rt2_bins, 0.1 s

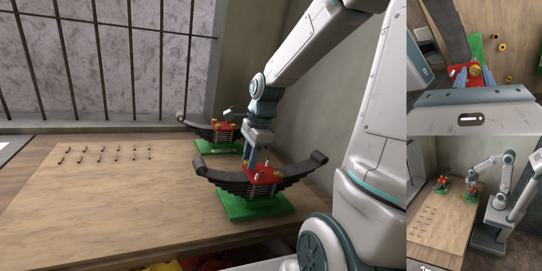R 401 -35 150, 0 0 -100, 99 -11 0, 34. Base. Camera -32 256 462, 86 -27 -44, -25 -96 11

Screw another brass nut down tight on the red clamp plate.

0 127 128 128 128 128 170 175 128 128 128
